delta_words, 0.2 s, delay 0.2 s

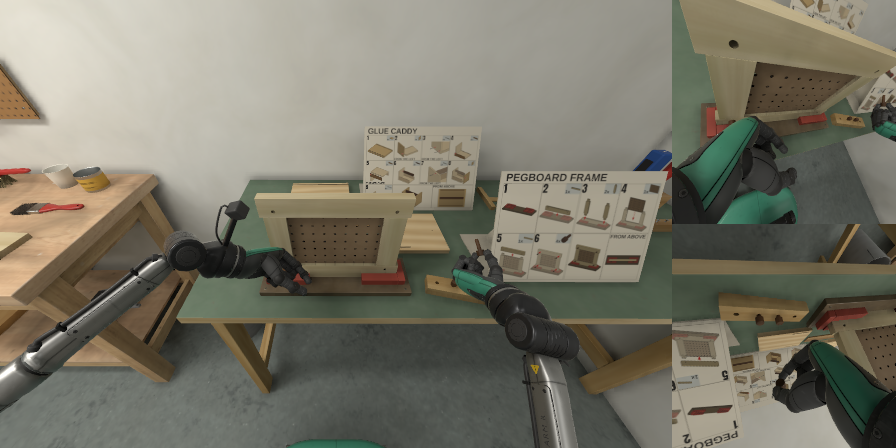R 328 404 351, 44 -11 89, -54 76 36, 3, tips 16 35 124, 16 61 125, 6 45 63, -10 43 56, -22 42 51. L -66 410 282, 77 54 -34, -11 -41 -90, 14, tips 15 -26 124, 15 -67 125, 7 -43 75, -10 -40 66, -22 -39 59. Base. Head 0 39. Camera 557, 0 66 75, 100 0 0

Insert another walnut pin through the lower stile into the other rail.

R left 44 down 40 away 4 tipnear 9 cw 1 tipleft 16 close 3t501508498i501492498m500500500r500499500l500500500 L right 20 up 1 away 6 tipleft 1t500500500i500500500m500500500r500500499l501499499 B500500500 E500500
